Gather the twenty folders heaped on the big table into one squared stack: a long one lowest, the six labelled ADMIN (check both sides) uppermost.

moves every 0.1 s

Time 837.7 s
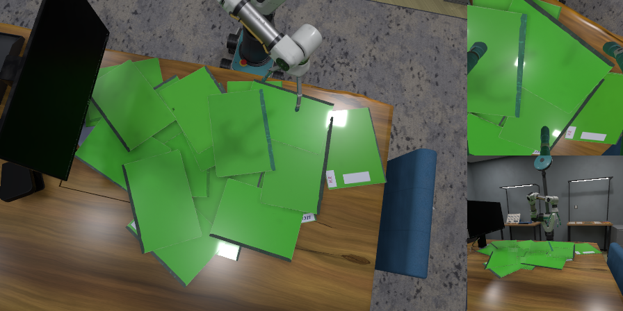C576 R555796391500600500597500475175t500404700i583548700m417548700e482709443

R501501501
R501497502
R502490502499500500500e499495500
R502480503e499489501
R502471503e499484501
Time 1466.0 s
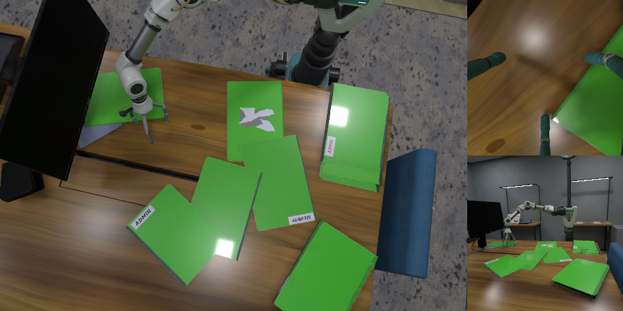C576 R417849369502597476486524596125t500431700i560534700m440535700e468734447

R505500526500495501500
R507500532500493501500
R507501538500491500500
R507501542500490500500i501501500
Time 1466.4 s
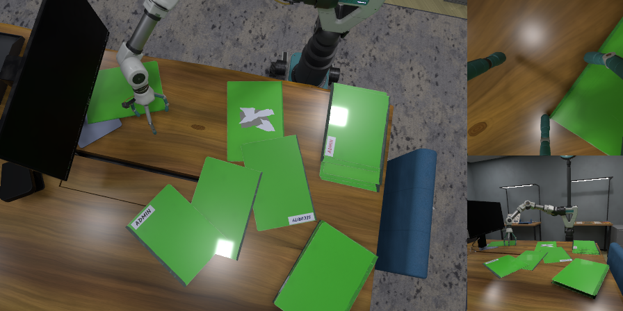C576 R418849380503597476478524595125t500431700i560534700m440535700e467732456

R506501544500489500500
R505501545500489500500e498499533
R504501545500489500500e499499530
R503501545501489500500
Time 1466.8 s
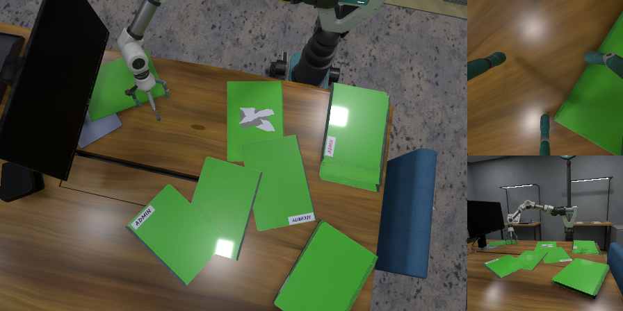C576 R419849394506597476466524591125t500431700i560534700m440534700e466731469

R501501545501489500500
R499500545501489499500
R497500544501489499500
R495500544500489499500
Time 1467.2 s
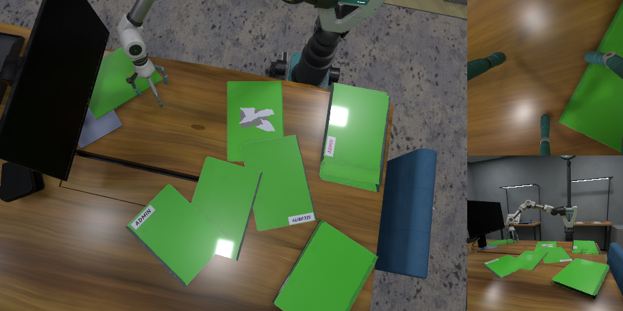C576 R418849409510597478455524586126t500431700i560534700m440535700e467729478

R494500544500489500500
R493500544500489501500
R492500543500489501500
R490500543500489501500i500501499
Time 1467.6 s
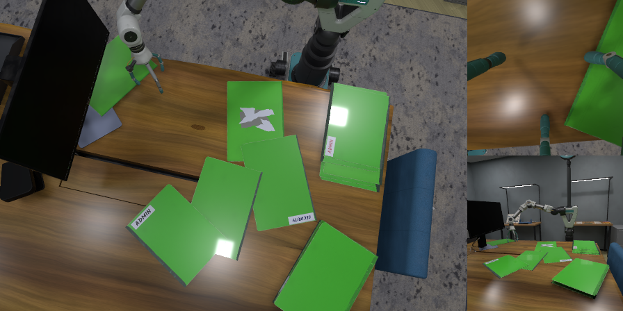C576 R416849424512597479444524579125t500431700i560534700m440535700e468728485

R489500542500489501500
R488501541500489500500
R489500537500491500500
R491494527
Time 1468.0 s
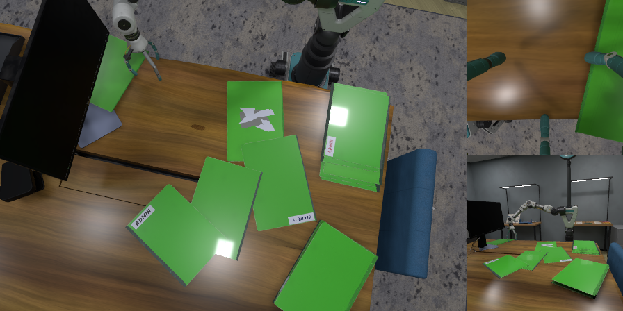C576 R412849437514597480435524572125t500431700i560535699m440534700e468729489

R495486515501500500500i500500501
R502473499500509498500
R509464483498516496500e506480496
R519462465495520494500
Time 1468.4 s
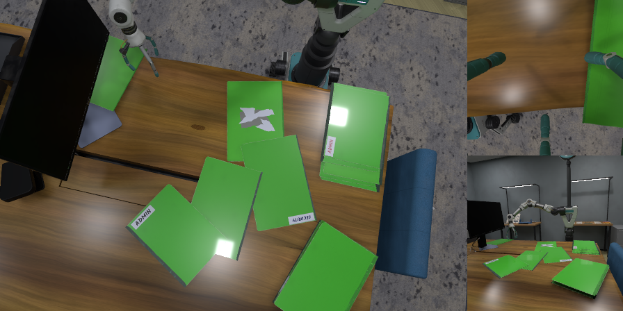C576 R412840436514596478444527578126t500431700i560535700m440535700e470725490

R527464450492521493500
R532467440490521494500
R533468436488521494500
R534468435487521495500
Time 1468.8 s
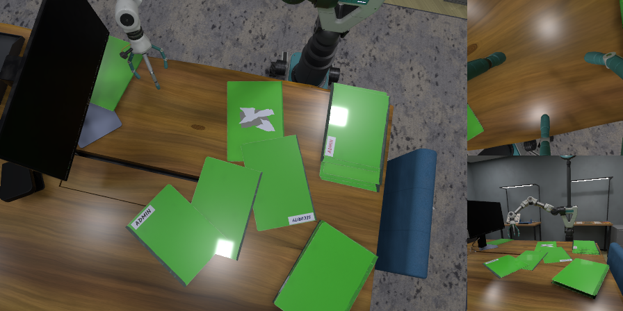C576 R422829415514592464466539586126t500431700i560535700m440535700e474716490

R535469436487521496500e509484502
R535469436487522497500e509483500
R536469436487522498500e509484499
R536469435487521498500e508486498
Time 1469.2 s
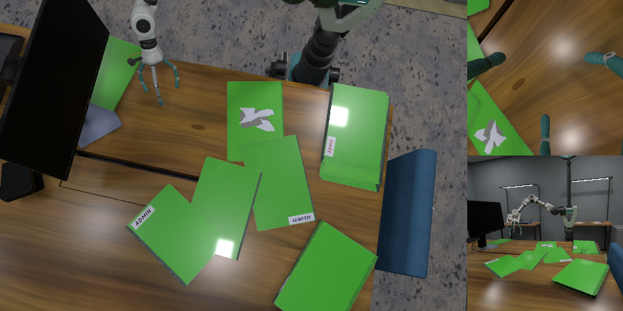C576 R433818392506585448490552585126t500431700i560535700m440535700e478710491

R536469435486521499500e506488494
R536469435486521500500
R537469435486521501500
R537469435487521502500
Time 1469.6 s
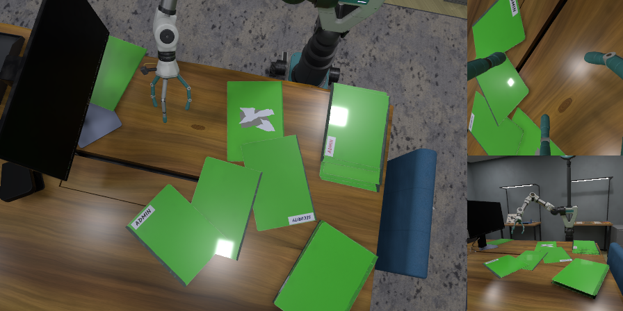C576 R444807369491576436510565576126t500431700i560535700m440535700e481704487

R537470435487521502500
R536471436487520503500
R535472439488519504500
R530477449490516504500
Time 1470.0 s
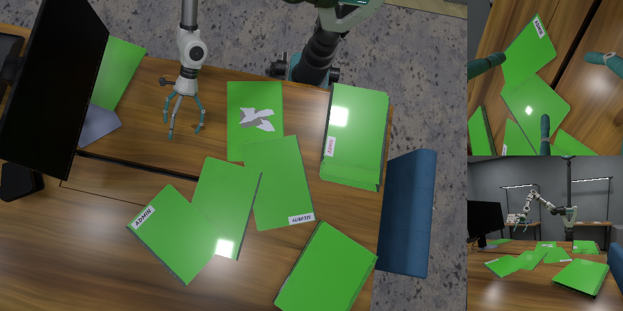C576 R454796347473567431524574562126t500431700i560535700m440535700e484696473

R524482461492512503500
R514490478495507502500
R507495490
hold
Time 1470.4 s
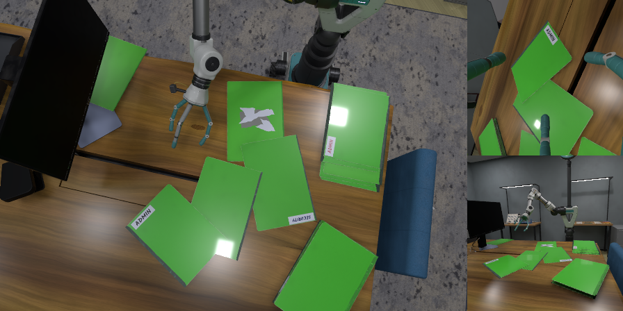C576 R458792339466562430527578556126t500431700i560535700m440535700e488692462

hold
R501500501499500500500
hold
hold
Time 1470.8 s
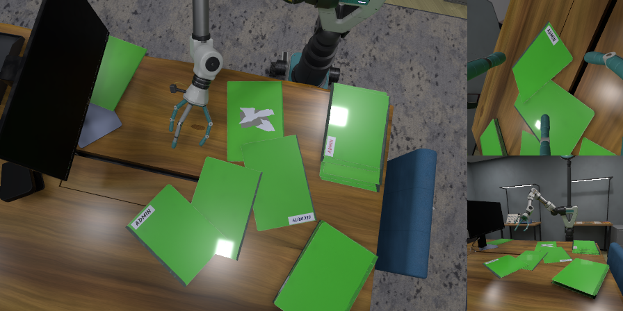C576 R458792338466562429527579556126t500431700i560535700m440535700e488693463

hold
B498498497
B490493488
B480486476
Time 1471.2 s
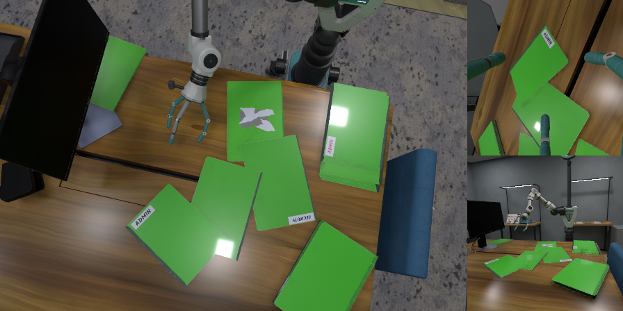C576 R454792345464562430528578555126t500431700i560535700m440535700e487693467

B470480464
B461474454
R498501502500500500500 B454470446
B449468441
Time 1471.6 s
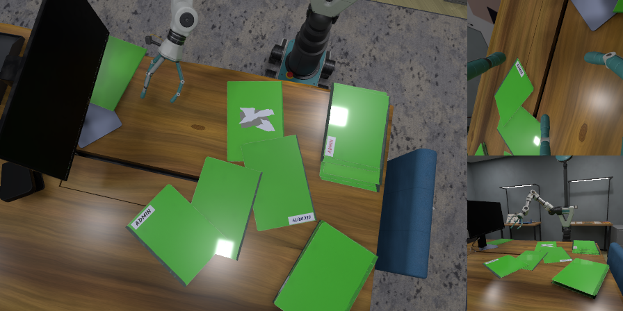C576 R427793390454562436536578550126t500431700i560535700m440535700e478694502

B447468438
B447469438
B449470441
B454472446
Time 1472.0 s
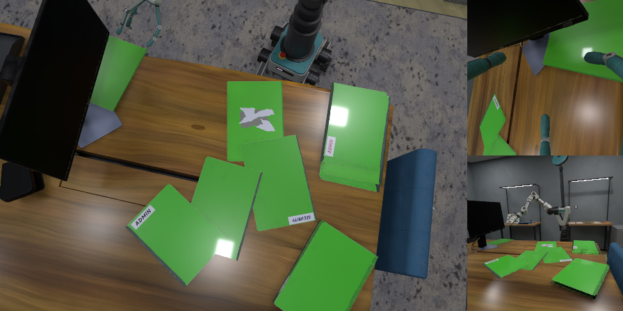C576 R405792451443562446545579543126t500431700i560535700m440535700e476693550

B461476454
B470481464
B480487475
B491493488
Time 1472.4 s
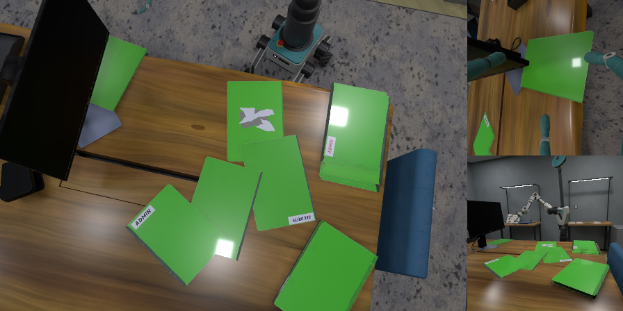C576 R398792484438562452549579538126t500431700i560535700m440535700e480692580

hold
hold
hold
hold
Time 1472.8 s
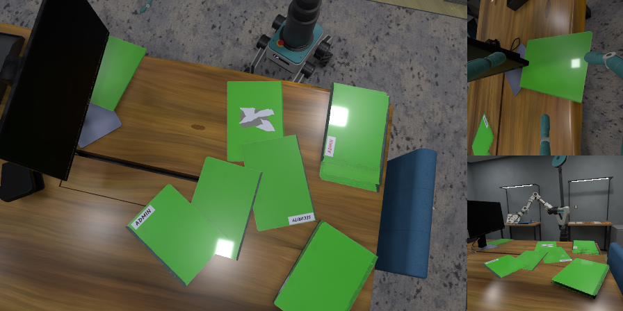C576 R399792483438562452549579538126t500431700i560535700m440535700e480692581

R500501503
hold
hold
hold
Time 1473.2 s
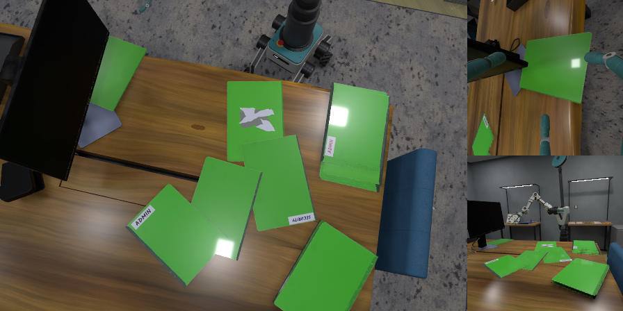C576 R398792483438562452549579538126t500431700i560535700m440535700e480693581

hold
R497512501499496501500
R491526501498492502500t500506500i495497500m505497500
R483545502496487504500t500511500i491495500m510494500
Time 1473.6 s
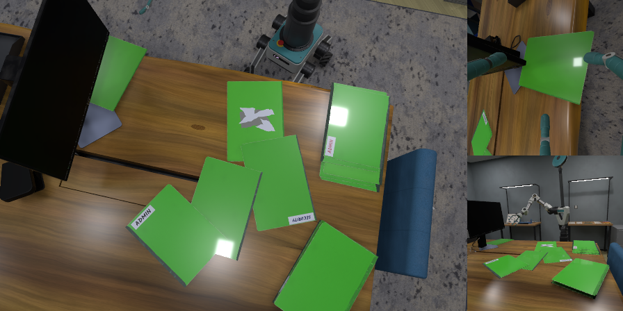C576 R396797483440561448546580540120t500434700i558533700m442533700e476698585

R477558502495483505500t500511500i491495500m510494500
R474565502494480505500t500511500i490494500m510494500
R474567502494479505500t500512500i490494500m510494500
R475567502494480505500t500512500i490494500m510494500
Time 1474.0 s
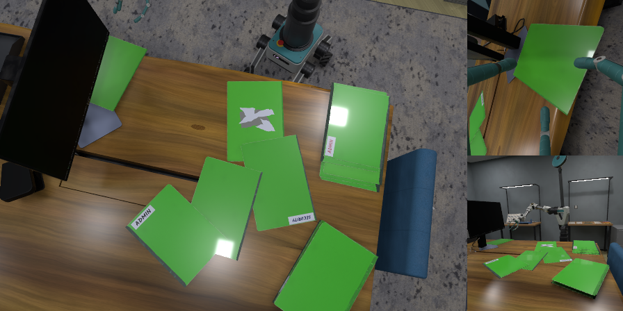C576 R388817482451554432532584543089t500450700i545526700m456525700e464734602

R475568502493480505500t500512500i490494500m510494500
R478567502492482505500t500501500i496498500m503498500
R482565500491484505500t500510498i487493498m513493498
R490561499489489505500t500503500i498499500m502499500
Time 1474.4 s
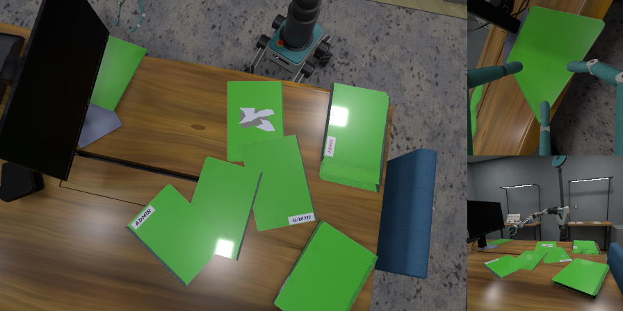C576 R380839482463545418518589541065t500460699i533519699m467519699e466779606

R496555500487494505500t500506499i494496499m506496499
R499546497487498505500t500499501i501501501m498501501
R498535492490500505500
R496522485493500503500
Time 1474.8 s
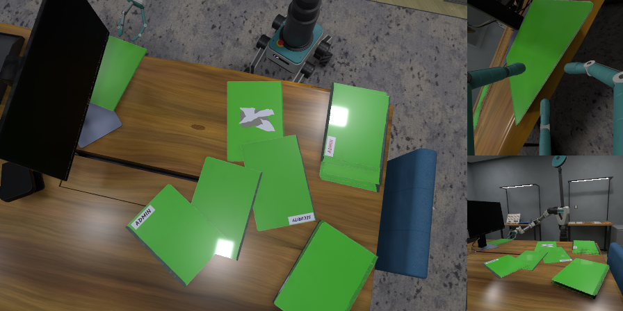C576 R379853480465531412512595529064t500461700i533520700m467519700e475809598

R494511480
R493503478
R492500478
R492497480
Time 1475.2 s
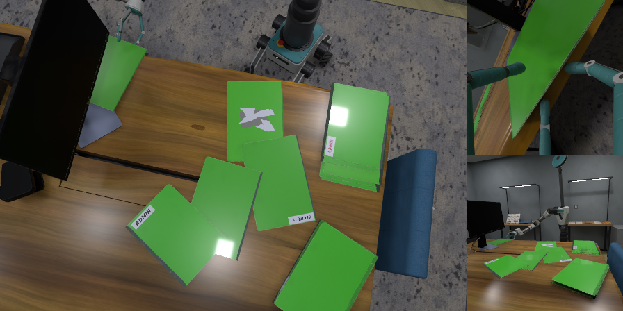C576 R376854473465529411511596527065t500461700i533520700m467519700e475814589

R494495483
R496492488
R499490494
R500491498
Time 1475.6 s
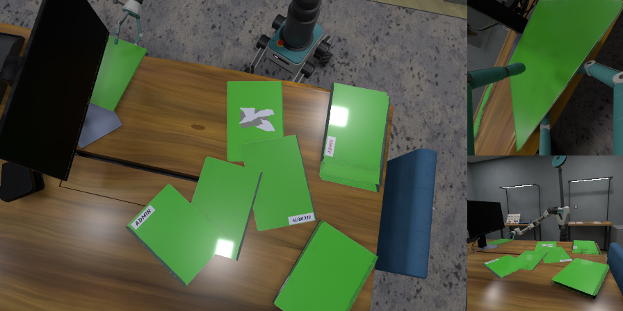C576 R374852469465529411511596527065t500461700i533520700m467519700e472813586

R501493500
hold
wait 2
Rt500501500
Rt500511502
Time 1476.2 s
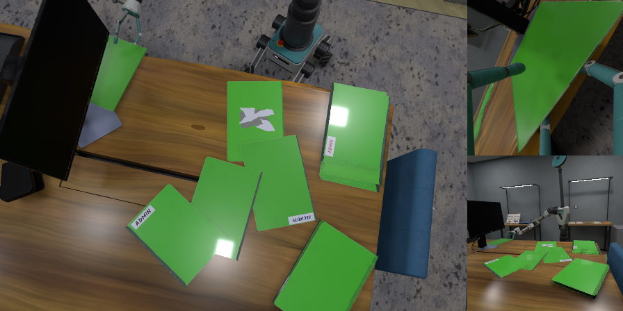C576 R374851469465529411511596527065t500461700i533520700m467519700e472812586

Rt500520497
R502500500t500522495
Rt500521494
Rt500520493
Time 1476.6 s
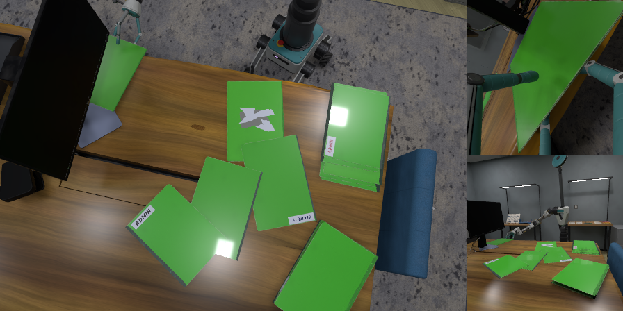C576 R374851469465529411511596527048t500486695i533520700m467519700e472813586

Rt500518494
Rt500516495
Rt500513496
Rt500513496
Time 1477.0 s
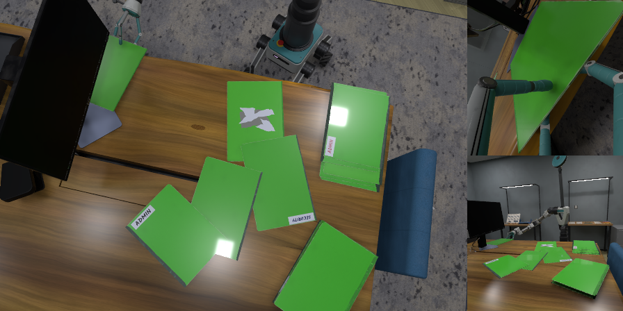C576 R374851469465529411511596527044t500508689i533520700m467519700e472813586

Rt500513495
Rt500513495
Rt500514493
Rt500516491
Rt500517489
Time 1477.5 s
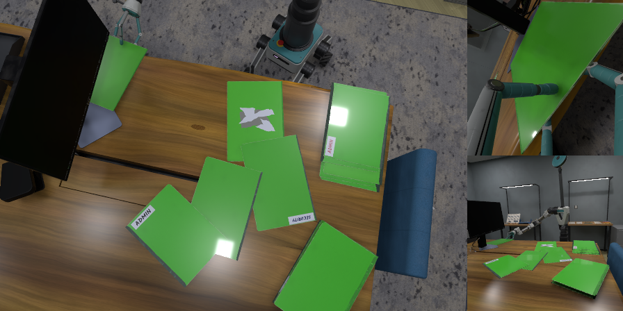C576 R374850469464529411511596527053t500516687i533524700m466524700e472813586

R502496501t500518488i500495500
R503488501t500518488
R513482499
R529481495500500501500
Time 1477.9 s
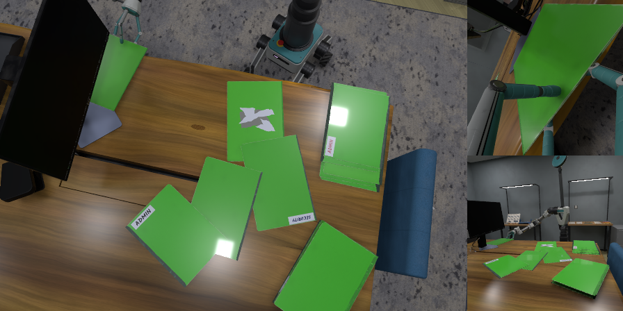C576 R375847469464529411511596527058t500520685i534527700m466527700e472811588

R544485492499500501500
R552487489
R555488488
R556488488498500501500
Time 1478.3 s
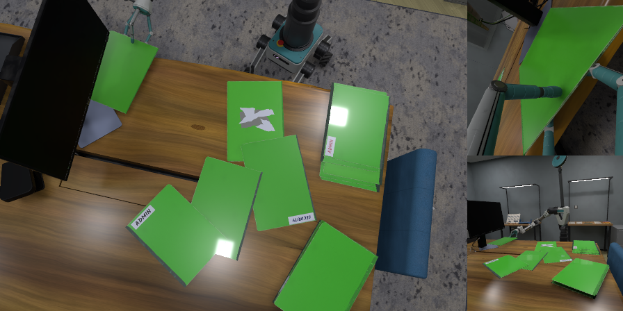C576 R391843465464528411511596526060t500521684i534528700m466528700e475809598

R557489489
R557489489
R557488489498499501500
R557488488
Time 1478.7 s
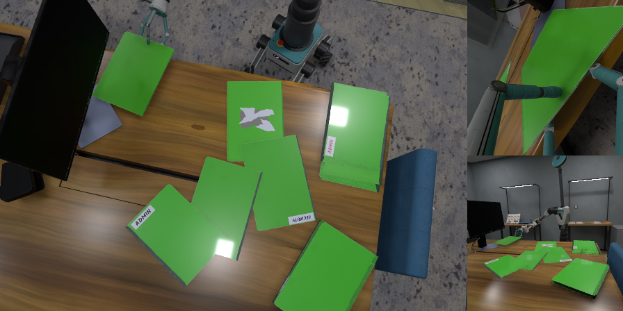C576 R409839462463527411510596525061t500521684i534529700m466529700e478808605

R557489488498499501500
R557489488498500501500
R555488481498501501500e502502500
R550485469498504501500
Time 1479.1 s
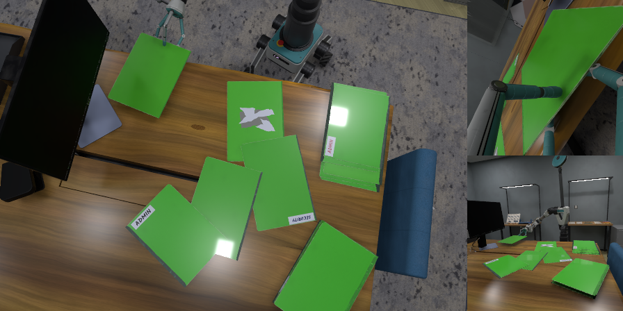C576 R428835457463525411509597523061t500521684i534529700m466529700e479806608

R541480454497507501500e489518464
R530478440497511501500e489533441
R523477430498514500500e494544421
R520475425499515501500e500546406
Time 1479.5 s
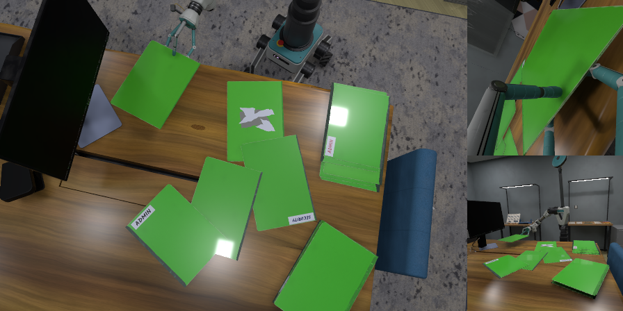C576 R438828440452522415511598519061t500521684i534529700m466529700e477816591

R520475423499515501500e508542396
R519476422499515501500e516535391
R518480421499515501500e524527388
R519486420499516501500
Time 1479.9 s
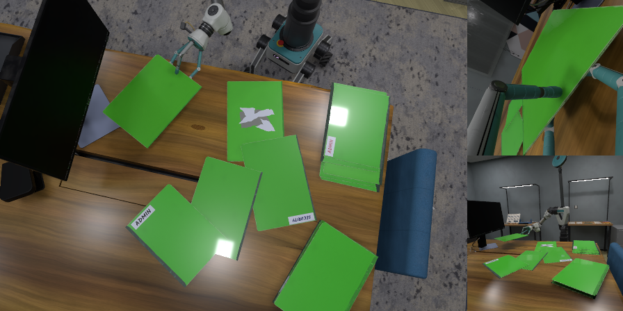C576 R443820414438521425513598516061t500521684i534529700m466529700e481830555

R519494419499516501500
R519502419500516501500
R519509421500515500500
R518514424500515500500
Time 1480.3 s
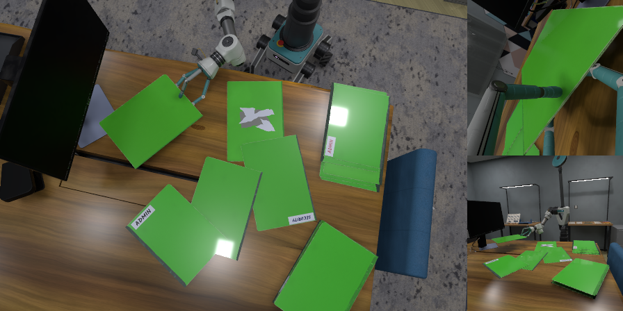C576 R448820387425521438516598514061t500521684i534529700m466529700e496831519

R516515434499513500500
R513513447499510501500
R508509465499507501500
R504505482
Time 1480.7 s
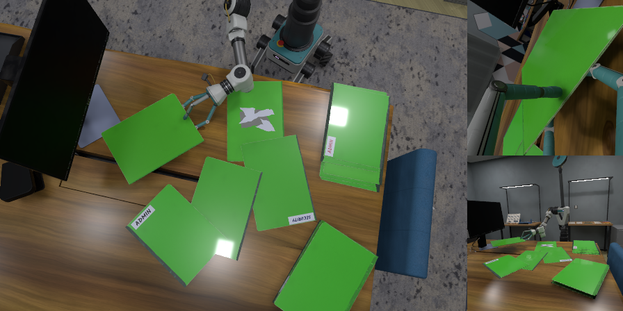C576 R451825368417520448517598511061t500521684i534529700m466529700e509822495

R502503494500501500500
hold
hold
hold
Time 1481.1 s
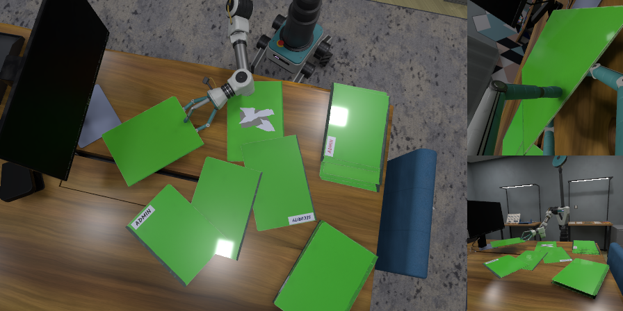C576 R452825367416520449517598511061t500521684i534529700m466529700e510820493

hold
hold
R501500501
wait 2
B501502501
R501500500 B504508505
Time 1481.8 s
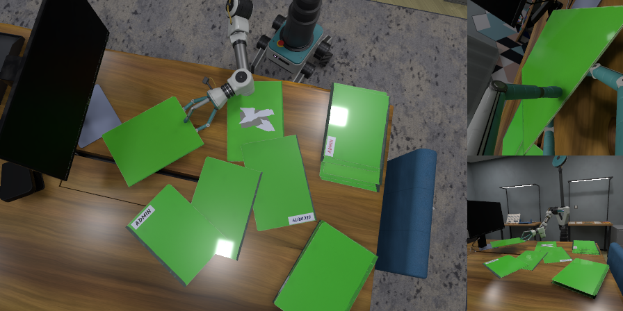C576 R452825366417521449518598511061t500521684i534529700m466529700e510821493

B508516512
B512526518
B515534523
B518542528
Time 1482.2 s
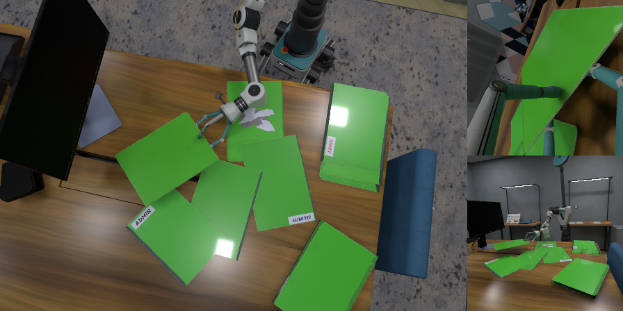C576 R470826346420521444517598512061t500521684i534529700m466529700e519820478

B521547532
B524552536
B526556539
B526559541
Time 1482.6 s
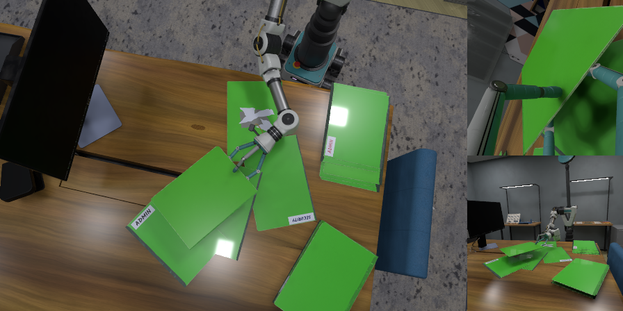C576 R507826311427521435515598514061t500521684i534529700m466529700e540820449

B527561542
B527562543
B527561543
B525559541
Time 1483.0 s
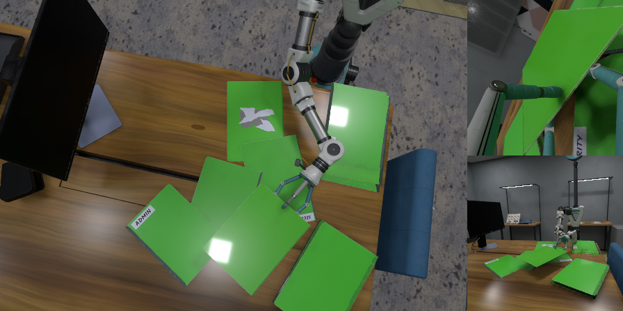C576 R554826276436520426513598516061t500521684i534529700m466529700e568820418

B524555538
B522550535
B520545531
B518538526
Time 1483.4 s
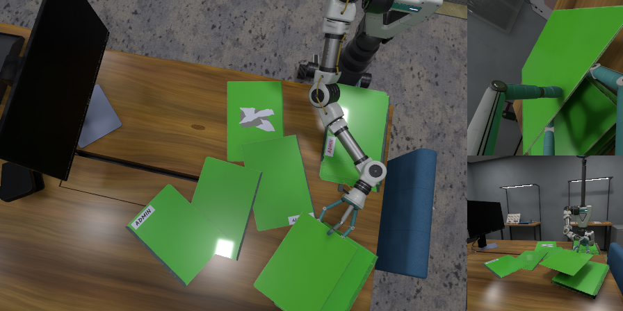C576 R594826253443520420511598517061t500522684i534529700m466529700e594821395

B514530521
B510522516
B506514510
hold
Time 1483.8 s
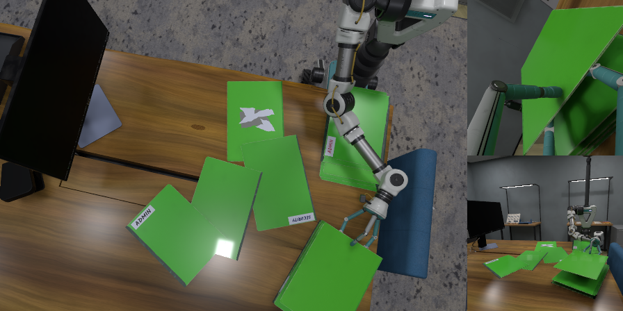C576 R611825245447520418511598517061t500522684i534529700m466529700e607821385

hold
hold
hold
hold
